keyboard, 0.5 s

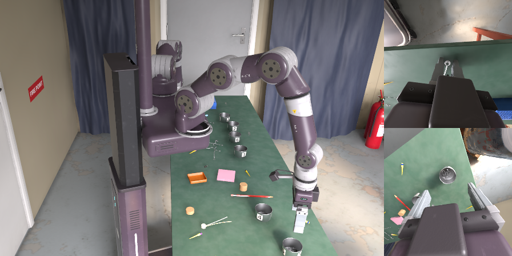R 346 728 859, 1 100 0, -21 0 -98, 94. L -72 870 1904, 0 100 0, 18 0 98, 22. Base. Camera 882, 1 44 90, 100 -2 0

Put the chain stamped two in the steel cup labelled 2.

R> w1 L> r2 x9
